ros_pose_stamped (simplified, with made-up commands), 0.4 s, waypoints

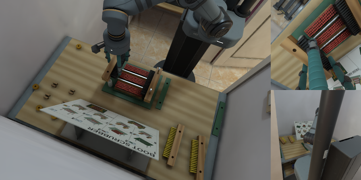R 491 -321 150, 0 0 -100, 0 100 0, 79. Base. Camera 886 -119 838, -40 -11 -91, -37 93 5
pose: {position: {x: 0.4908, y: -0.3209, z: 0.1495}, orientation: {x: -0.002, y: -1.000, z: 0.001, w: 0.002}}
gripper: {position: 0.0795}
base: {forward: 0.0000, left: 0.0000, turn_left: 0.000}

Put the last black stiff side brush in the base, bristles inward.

pose: {position: {x: 0.4910, y: -0.3209, z: 0.1125}, orientation: {x: -0.002, y: -1.000, z: 0.002, w: 0.002}}
gripper: {position: 0.0697}
base: {forward: 0.0000, left: -0.0002, turn_left: 0.000}
